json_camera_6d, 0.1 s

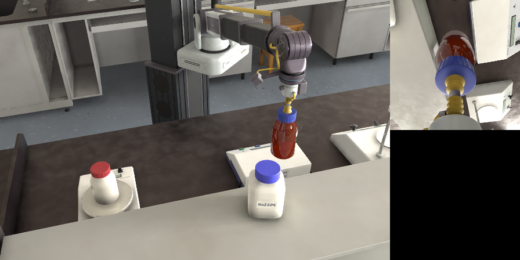R 255 -53 1099, 4 81 59, -28 -56 78, 0. Camera 1837, -4 -81 -59
{"arm": {"position": [0.255, -0.053, 1.099], "rotation": [-0.961, 0.193, -0.200, -0.275, -0.556, 0.784], "gripper": 0.000}}

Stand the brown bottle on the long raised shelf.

{"arm": {"position": [0.274, -0.032, 1.050], "rotation": [-0.960, 0.193, -0.201, -0.276, -0.554, 0.786], "gripper": 0.000}}
